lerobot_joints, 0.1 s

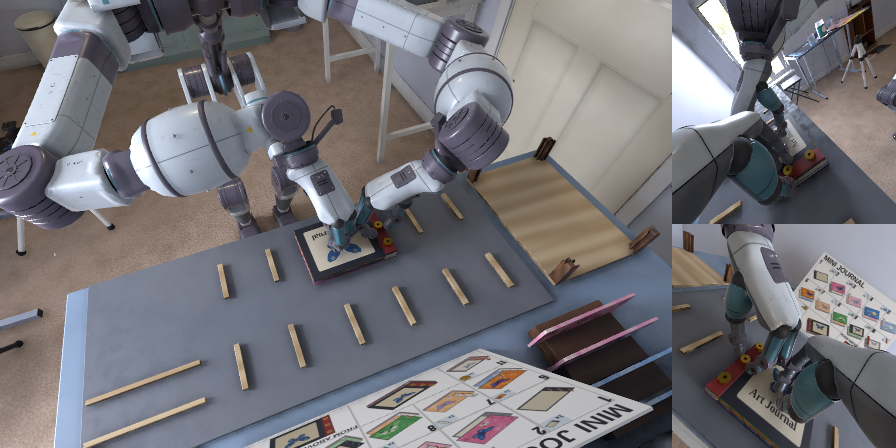R joints 112 28 -78 112 45 -90 74, 729 60 848, 0 0 -100, 100 10 0, 0, tips 21 49 152, 33 69 154, 8 68 153. L joints 103 46 -62 91 111 -78 -58, 748 152 850, -2 -10 -99, 13 99 -10, 20, tips 22 -38 153, 34 -78 155, 9 -78 155. Torso joints 293. Base. Camera 1129 -100 1449, -56 23 -80, 41 91 -3
{"right_j1.pos": 111.6, "right_j2.pos": 27.5, "right_j3.pos": -78.0, "right_j4.pos": 112.3, "right_j5.pos": 44.6, "right_j6.pos": -89.8, "right_j7.pos": 74.0, "right_grip.pos": 0, "right_thumb_x.pos": 21.3, "right_thumb_y.pos": 48.9, "right_thumb_z.pos": 151.9, "right_index_x.pos": 33.3, "right_index_y.pos": 68.9, "right_index_z.pos": 153.9, "right_middle_x.pos": 8.4, "right_middle_y.pos": 67.5, "right_middle_z.pos": 153.2, "left_j1.pos": 103.4, "left_j2.pos": 46.1, "left_j3.pos": -62.1, "left_j4.pos": 90.6, "left_j5.pos": 110.9, "left_j6.pos": -78.2, "left_j7.pos": -58.3, "left_grip.pos": 16, "left_thumb_x.pos": 21.7, "left_thumb_y.pos": -37.9, "left_thumb_z.pos": 153.2, "left_index_x.pos": 33.8, "left_index_y.pos": -78.0, "left_index_z.pos": 155.1, "left_middle_x.pos": 9.0, "left_middle_y.pos": -77.8, "left_middle_z.pos": 154.5, "t1.pos": 292.5, "forward.pos": 0.0, "left.pos": 0.0, "turn_left.pos": 0.0}

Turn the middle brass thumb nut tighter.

{"right_j1.pos": 111.0, "right_j2.pos": 27.5, "right_j3.pos": -78.7, "right_j4.pos": 111.8, "right_j5.pos": 44.1, "right_j6.pos": -89.5, "right_j7.pos": 74.0, "right_grip.pos": 0, "right_thumb_x.pos": 22.3, "right_thumb_y.pos": 51.2, "right_thumb_z.pos": 151.4, "right_index_x.pos": 33.2, "right_index_y.pos": 68.2, "right_index_z.pos": 153.7, "right_middle_x.pos": 8.4, "right_middle_y.pos": 68.0, "right_middle_z.pos": 153.2, "left_j1.pos": 101.9, "left_j2.pos": 51.2, "left_j3.pos": -62.4, "left_j4.pos": 98.8, "left_j5.pos": 102.5, "left_j6.pos": -65.8, "left_j7.pos": -38.5, "left_grip.pos": 16, "left_thumb_x.pos": 21.8, "left_thumb_y.pos": -37.2, "left_thumb_z.pos": 152.9, "left_index_x.pos": 33.8, "left_index_y.pos": -77.9, "left_index_z.pos": 155.1, "left_middle_x.pos": 8.8, "left_middle_y.pos": -77.3, "left_middle_z.pos": 153.9, "t1.pos": 291.8, "forward.pos": 0.0, "left.pos": 0.0, "turn_left.pos": 0.0}
